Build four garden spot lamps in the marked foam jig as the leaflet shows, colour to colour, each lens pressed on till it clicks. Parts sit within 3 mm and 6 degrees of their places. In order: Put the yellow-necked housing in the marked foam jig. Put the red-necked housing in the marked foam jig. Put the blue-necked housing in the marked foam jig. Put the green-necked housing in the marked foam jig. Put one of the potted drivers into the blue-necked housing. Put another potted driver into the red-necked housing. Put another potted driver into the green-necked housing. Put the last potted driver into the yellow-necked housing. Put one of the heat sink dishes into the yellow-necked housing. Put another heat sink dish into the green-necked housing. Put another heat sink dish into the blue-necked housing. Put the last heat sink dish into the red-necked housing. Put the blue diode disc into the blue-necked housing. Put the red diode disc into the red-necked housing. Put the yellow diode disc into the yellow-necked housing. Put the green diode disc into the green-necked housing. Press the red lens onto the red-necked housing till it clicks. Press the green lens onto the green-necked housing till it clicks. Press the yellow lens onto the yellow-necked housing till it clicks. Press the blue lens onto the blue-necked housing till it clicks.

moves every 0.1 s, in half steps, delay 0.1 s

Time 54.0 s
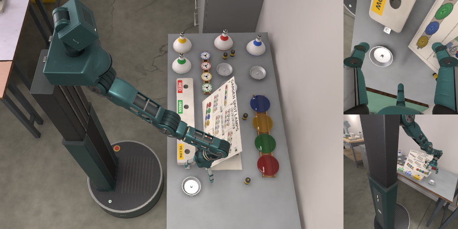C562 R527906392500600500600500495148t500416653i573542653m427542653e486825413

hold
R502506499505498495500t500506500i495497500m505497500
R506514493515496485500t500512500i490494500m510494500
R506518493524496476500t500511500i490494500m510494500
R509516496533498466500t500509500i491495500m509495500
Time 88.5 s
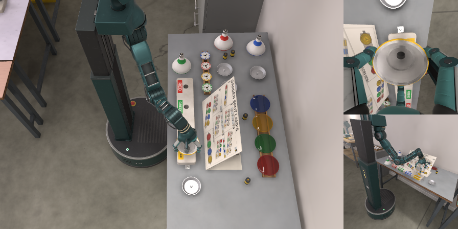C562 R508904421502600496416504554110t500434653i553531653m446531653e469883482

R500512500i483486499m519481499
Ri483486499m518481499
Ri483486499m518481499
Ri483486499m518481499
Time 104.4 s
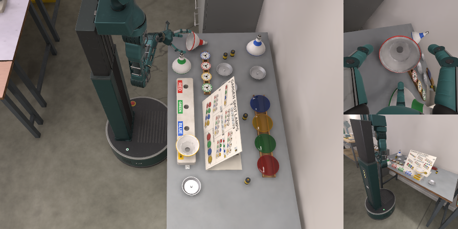C562 R509918606592538512530453417135t500424653i566538653m434538653e443902522

hold
R510506501501498502500
R526514503501496502500
R536518506
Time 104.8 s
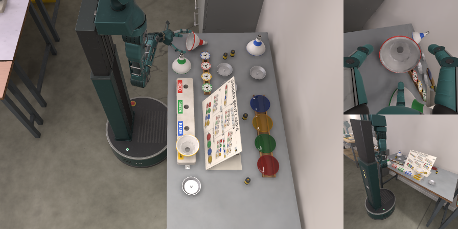C562 R510919606591538513531454417135t500424653i566538653m434538653e443902522

R538518506500498500500
R532514505
R524510503
R514506502
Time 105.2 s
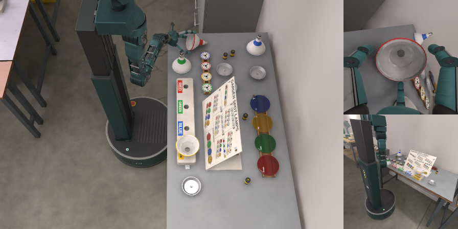C562 R517922607591539514532454417135t500424653i566538653m434538653e443902525

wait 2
Rt500501500
R500500500t500505500i497498500m503498500
hold
Rm503498500
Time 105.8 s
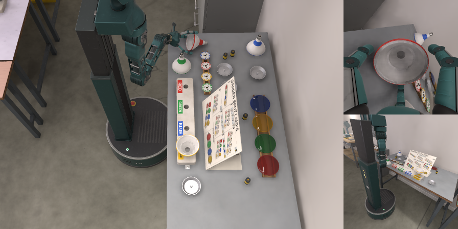C562 R519923607591539514532454417133t500426653i565538653m435537653e443902526

Rt500502500i497498500m503498500
Rm503498500
Rt500502500i497498500m503498500
Rt500502500i497498500m503498500
Rt500503500i497498500m503498500
Rt500503500i497498500m503498500
Rt500503500i497498500m504498500
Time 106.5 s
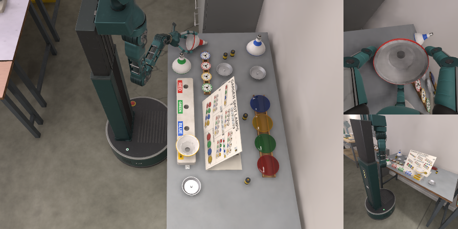C562 R519923607591539514532454417117t500433653i558533653m442533653e443902526

Rt500499500i497498500m499500500
Rt500500501i499499500m502499500
Rt500508501i490494501m511494501
Rt500516500i481489500m520488500
Rt500519500i476486499m523487499
